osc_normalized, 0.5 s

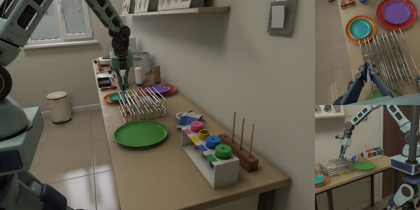R 431 414 146, 2 37 -93, 100 -2 2, 5. Base. Camera 284 -669 466, 26 89 -37, 95 -30 -5

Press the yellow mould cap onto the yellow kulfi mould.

[0.074, -0.004, 0.002, -0.002, 0.210, 0.000, 1.00, 0.000, 0.000, 0.000]
